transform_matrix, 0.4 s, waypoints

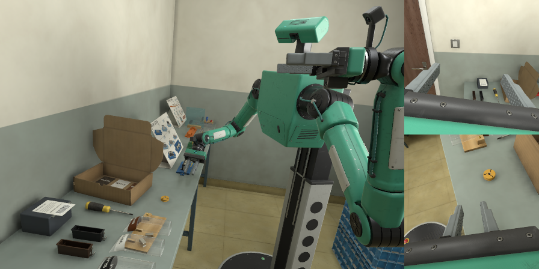R 462 -150 100, 38 67 -64, 87 -48 1, 31. L 406 504 642, 93 -36 -7, -37 -92 -13, 110. Base. Camera 680 975 623, -22 -94 -27, -97 20 9
right matrix: 0.302 0.875 0.379 0.462 0.560 -0.485 0.672 -0.150 0.771 0.009 -0.637 0.100; gripper: 0.031
left matrix: 0.020 -0.368 0.929 0.406 -0.145 -0.921 -0.362 0.504 0.989 -0.128 -0.072 0.642; gripper: 0.110
base: 0.000 0.000 0.000

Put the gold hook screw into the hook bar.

right matrix: 0.368 0.819 0.440 0.527 0.548 -0.573 0.609 -0.014 0.751 0.017 -0.660 0.098
left matrix: 0.018 -0.369 0.929 0.406 -0.146 -0.921 -0.362 0.505 0.989 -0.129 -0.070 0.642
